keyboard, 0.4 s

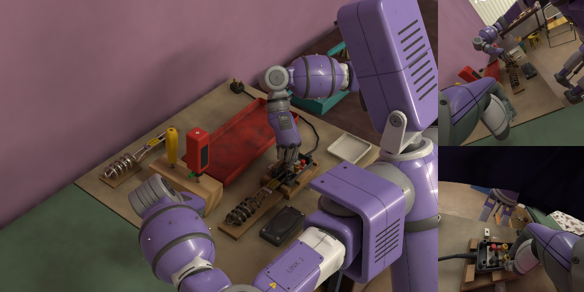R 205 1022 1165, 0 100 -3, 30 -3 -95, 1, tips 15 36 124, 16 58 124, 7 45 63, -10 43 56. L -39 945 829, 0 100 0, -49 0 -87, 0, tips 21 -44 80, 17 -46 124, 6 -44 75, -10 -40 66. Base. Camera 1926, 1 64 77, 100 -2 0

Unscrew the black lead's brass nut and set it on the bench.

R> z5 thumb -4 -17 4 index -2 16 5
